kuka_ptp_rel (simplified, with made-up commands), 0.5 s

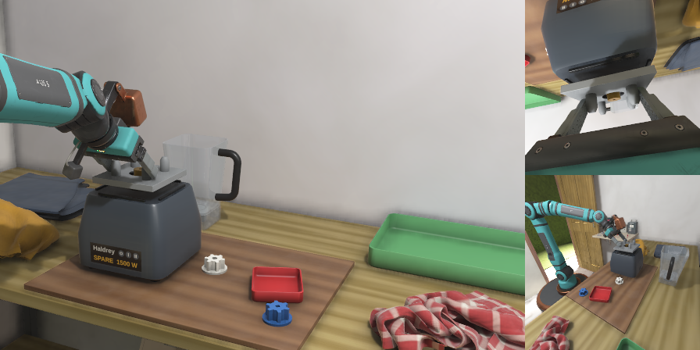R joints 4 -12 115 -23 33 31, 678 -95 220, 68 -26 -68, 36 93 0, 87. Camera -452 -322 539, 96 -3 -28, -2 -100 3

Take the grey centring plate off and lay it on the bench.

PTP_REL {A1 7.08, A2 2.76, A3 -6.10, A4 8.85, A5 1.25, A6 -12.16}
GRIP(76.7)
